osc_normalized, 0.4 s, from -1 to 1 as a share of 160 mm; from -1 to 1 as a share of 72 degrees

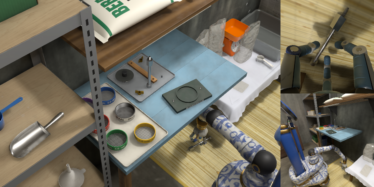R 540 -231 51, 0 1 -100, 96 -27 0, 40, tips 0 -28 147, 25 14 146, -24 14 147. Base. Camera -151 1088 2091, 45 -50 -74, -74 -67 0

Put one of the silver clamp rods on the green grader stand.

[0.007, 0.012, -0.057, 0.000, 0.000, 0.000, 0.43, 0.000, 0.000, 0.000, 0.000, 0.000, 0.000, 0.000, 0.000, 0.000, 0.000, 0.000, 0.000]
